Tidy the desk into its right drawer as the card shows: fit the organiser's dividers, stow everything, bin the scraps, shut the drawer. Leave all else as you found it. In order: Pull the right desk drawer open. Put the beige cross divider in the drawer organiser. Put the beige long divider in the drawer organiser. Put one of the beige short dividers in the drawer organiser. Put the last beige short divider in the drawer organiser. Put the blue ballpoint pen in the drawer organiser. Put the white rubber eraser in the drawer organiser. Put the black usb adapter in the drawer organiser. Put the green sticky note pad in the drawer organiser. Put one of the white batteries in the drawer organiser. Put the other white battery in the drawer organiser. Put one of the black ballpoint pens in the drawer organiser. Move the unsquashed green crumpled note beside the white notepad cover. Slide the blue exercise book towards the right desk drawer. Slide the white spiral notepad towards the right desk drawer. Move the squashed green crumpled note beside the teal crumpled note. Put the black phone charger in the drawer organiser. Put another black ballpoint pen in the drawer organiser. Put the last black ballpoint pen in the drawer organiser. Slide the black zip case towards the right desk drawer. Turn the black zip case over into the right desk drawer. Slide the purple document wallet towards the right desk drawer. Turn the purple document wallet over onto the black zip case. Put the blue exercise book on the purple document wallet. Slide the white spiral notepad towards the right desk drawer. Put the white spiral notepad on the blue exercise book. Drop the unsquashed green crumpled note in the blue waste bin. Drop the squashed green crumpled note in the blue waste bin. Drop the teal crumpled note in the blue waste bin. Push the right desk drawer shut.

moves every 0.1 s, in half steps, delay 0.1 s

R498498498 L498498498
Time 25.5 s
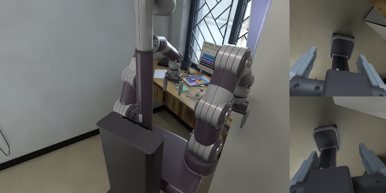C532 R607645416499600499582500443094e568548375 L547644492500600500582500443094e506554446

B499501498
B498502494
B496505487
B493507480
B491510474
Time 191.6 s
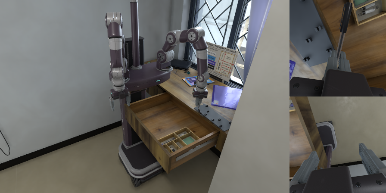C532 R465660473500600500414500450094e462540502 L598687511501600501401501511008e582565531

L398498407497560503500
L395498410497558503500
L390500415499556504500
L390500417500556502500
L389502419498556502500
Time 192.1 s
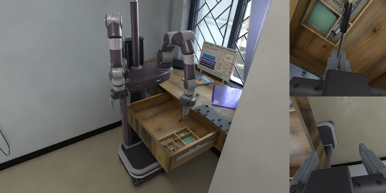C532 R465660472500600500414500450094e462540502 L570687487501600501420500560008e562567516

L395508423497552503500
L414534437497542503500
L438562457498530502500
L466582478498516502500
L489586493498506502500
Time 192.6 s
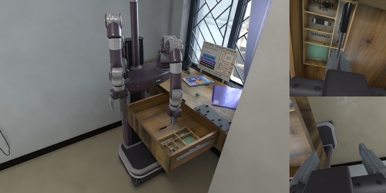C532 R465660472500600500414500450094e462540502 L548696471501600501448500586008e546577505

L500590500
L502590502
L499588504
L499588504
L500574502
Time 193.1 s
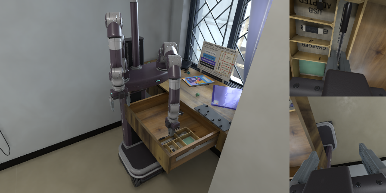C532 R465660472500600500414500450094e462540502 L548720470500600501449499586008e546597498

L502560502
L502548502
L500536502
L500520502
hold
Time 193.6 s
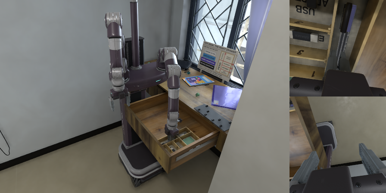C532 R465660472500600500414500450094e462540502 L548734470500600500449500586008e546612497

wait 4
L501498504
hold
L501498504
hold
hold
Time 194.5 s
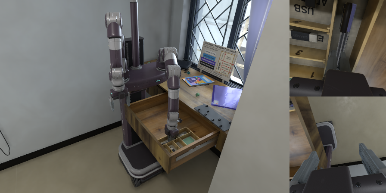C532 R465660472500600500414500450094e462540502 L548734471500600500449500586008e546613497

L502500502500500500510
L502500502500500500506
hold
hold
L500492502
L500460502
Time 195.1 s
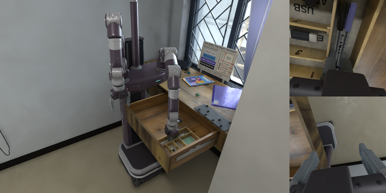C532 R465660472500600500414500450094e462540502 L548735471500600500449500586014e546613497

L500424500
L500406500
L500402502
L500400502
L502396502
